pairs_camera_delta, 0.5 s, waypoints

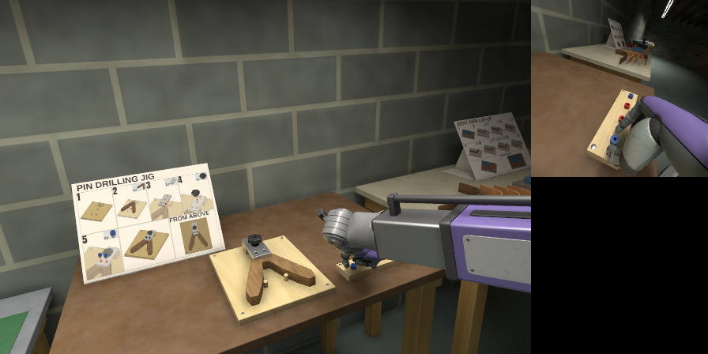R 241 231 860, -9 75 65, 93 -18 34, 9, tips 15 27 121, 16 65 123, 6 36 86, -8 31 78, -18 32 70. Base. Camera 541, -7 -95 -31

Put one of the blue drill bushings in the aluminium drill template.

position x=+2 y=+8 z=+3 rotation rx=+0.0 ry=+0.1 rz=+0.0 grip=-9 thumb thumb_x=+1 thumb_y=+14 thumb_z=-3 index index_x=+2 index_y=-13 index_z=-3 middle middle_x=+0 middle_y=-1 middle_z=-3 ring ring_x=+0 ring_y=-1 ring_z=-3 little little_x=+2 little_y=-1 little_z=-3 | base forward=+0 left=+0 turn_left=+0.0
